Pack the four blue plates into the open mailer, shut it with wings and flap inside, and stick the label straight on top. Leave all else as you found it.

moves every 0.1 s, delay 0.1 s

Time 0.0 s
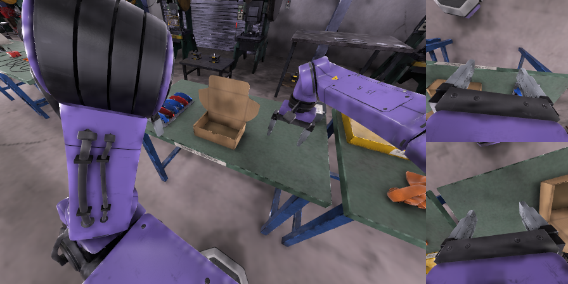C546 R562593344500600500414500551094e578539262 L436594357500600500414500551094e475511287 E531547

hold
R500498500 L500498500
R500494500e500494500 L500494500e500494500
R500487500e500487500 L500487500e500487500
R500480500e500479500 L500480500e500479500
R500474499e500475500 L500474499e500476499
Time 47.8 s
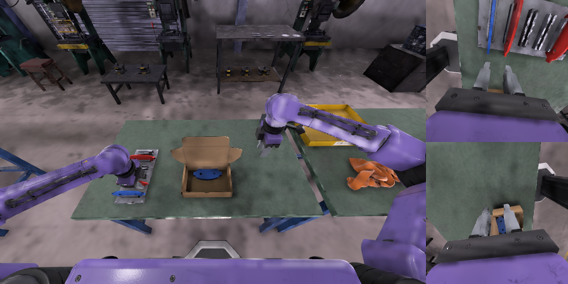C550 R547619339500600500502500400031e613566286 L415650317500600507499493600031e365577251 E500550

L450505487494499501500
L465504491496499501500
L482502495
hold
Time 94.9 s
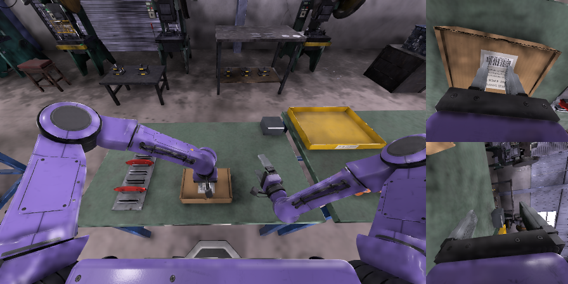C550 R551644340481519596496402519094e606563292 L490658317500600503400500499038e423553305 E500550

L500513491
L500511498
L500506501
hold
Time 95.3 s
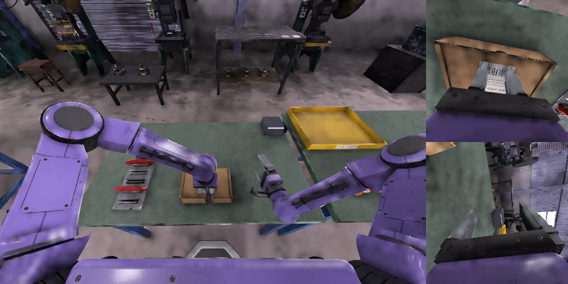C550 R551644341481519596496402519094e606563292 L490661314500600503400500499038e424555306 E500550

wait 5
R500501501
hold
hold
R500500501
hold
hold
L500495500
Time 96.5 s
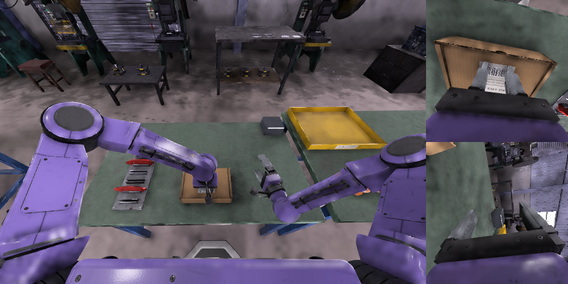C550 R551644341481519596496402519094e606563293 L490661314500600503400500499038e423555306 E500550

L499484501500499500505
R500500501 L491469502e483482490
L480460502500500500520e471478484
L463461502e455479478
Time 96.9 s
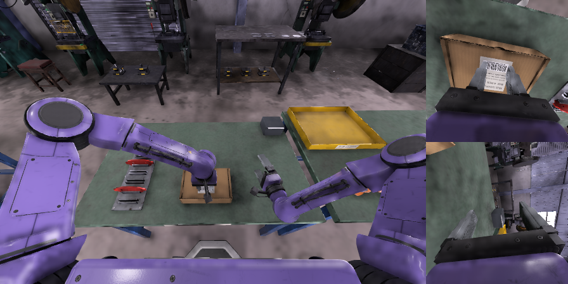C550 R551644341481519596496402519094e606563292 L486651314500600503400500498058e418549302 E500550

L448467504499500500516e446484472
L439472506e439489465
L436474506499500501514e440495460
L438475506500500501500e445500457
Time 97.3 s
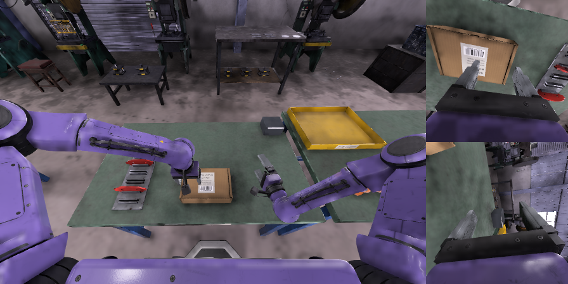C550 R551644341481519596496402519094e606563292 L470641316501600503400501498087e403545294 E500550

L442476505500500501506e450504456
L454481504e462506463
L467487502
L482494501
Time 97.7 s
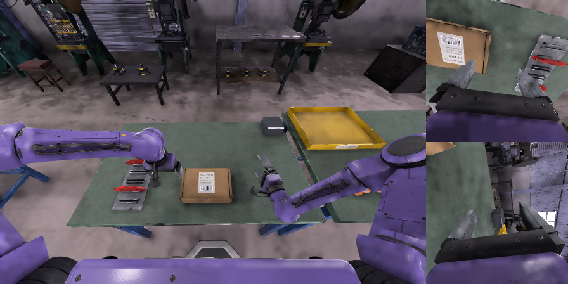C550 R551644341481519596496402519094e606563292 L451633318501600503400501498094e384546279 E500550

L492498501
hold
hold
hold
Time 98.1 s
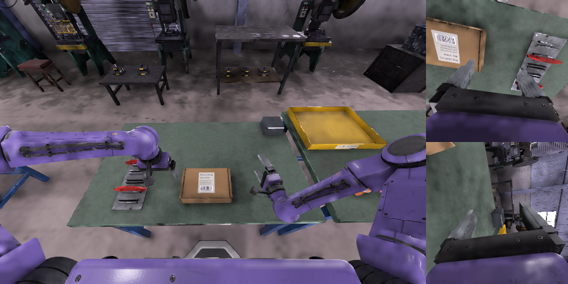C550 R551644341481519596496402519094e606563292 L447632318500600503400500498094e381546275 E500550

hold
hold
hold
hold
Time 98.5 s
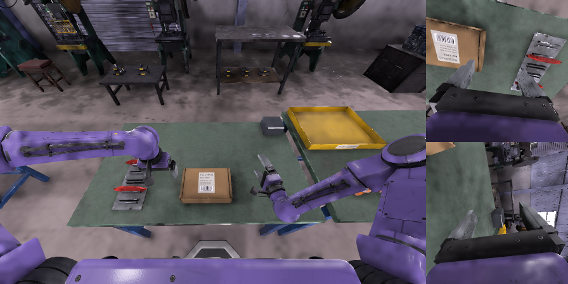C550 R551644341481519596496402519094e606563292 L447632318500600503400500498094e381546275 E500550

hold
hold
hold
hold
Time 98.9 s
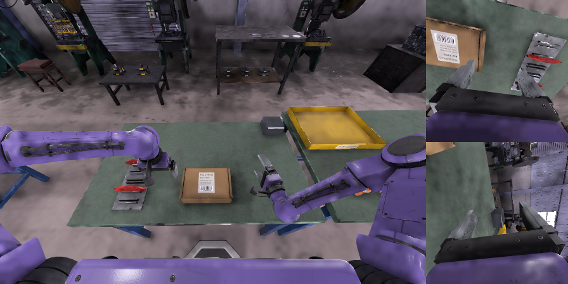C550 R551644341481519596496402519094e606563292 L447632318500600503400500498094e381546275 E500550

hold
hold
hold
hold
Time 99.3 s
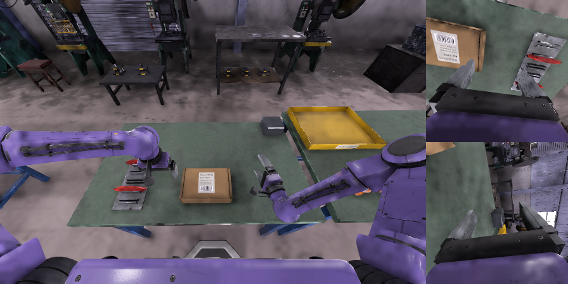C550 R551644341481519596496402519094e606563292 L447632318500600503400500498094e381546275 E500550

done
